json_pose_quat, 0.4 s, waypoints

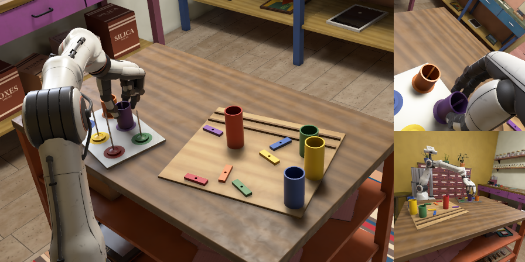R 610 402 77, 1 2 -100, 100 9 1, 38, tips 21 37 176, 34 96 178, 8 96 177, -15 61 80, -31 60 72. Base. Camera -312 -599 902, 64 51 -57, 57 -82 -10
{"arm": {"position": [0.610, 0.402, 0.077], "rotation": [0.004, -0.674, -0.738, -0.012], "gripper": 0.038, "thumb": [0.021, 0.037, 0.176], "index": [0.034, 0.096, 0.178], "middle": [0.008, 0.096, 0.177], "ring": [-0.015, 0.061, 0.080], "little": [-0.031, 0.060, 0.072]}, "base": [0.000, 0.000, 0.000]}

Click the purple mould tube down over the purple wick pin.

{"arm": {"position": [0.610, 0.402, 0.063], "gripper": 0.022, "thumb": [0.024, 0.070, 0.165], "index": [0.032, 0.077, 0.173], "middle": [0.008, 0.080, 0.171], "ring": [-0.015, 0.061, 0.079], "little": [-0.031, 0.059, 0.072]}}
